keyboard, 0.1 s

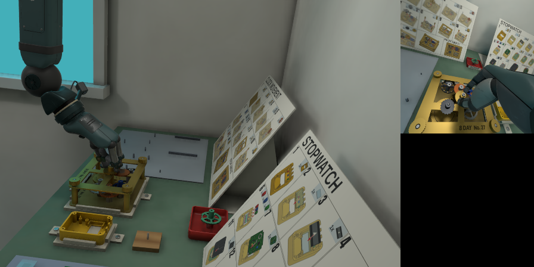R -173 353 723, 15 95 29, 88 0 -47, 8, tips 15 30 125, 15 64 126, 7 43 72. Base. Camera 1230, 3 33 94, 100 -10 0

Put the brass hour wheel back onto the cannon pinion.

> r4 x1 middle 0 0 1
